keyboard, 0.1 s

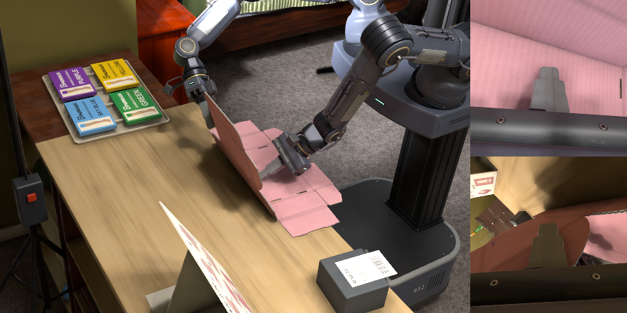R -22 1034 1495, 34 54 -77, 33 70 64, 0. L 128 1137 1411, -71 70 -8, -45 -36 81, 0. Base. Camera 1870, 3 61 79, 100 -4 0

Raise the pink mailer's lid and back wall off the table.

R> a13 f8 s5 k1 e2 j3
